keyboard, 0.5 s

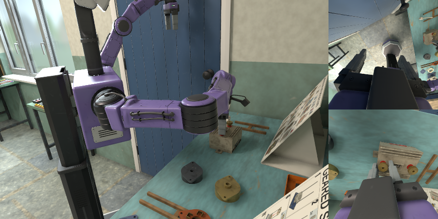R 211 448 833, 0 100 0, 28 0 96, 32. L 39 40 1317, 0 100 0, 34 0 -94, 94. Base. Camera 543, -3 37 93, 100 8 0

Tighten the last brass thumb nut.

R> q64
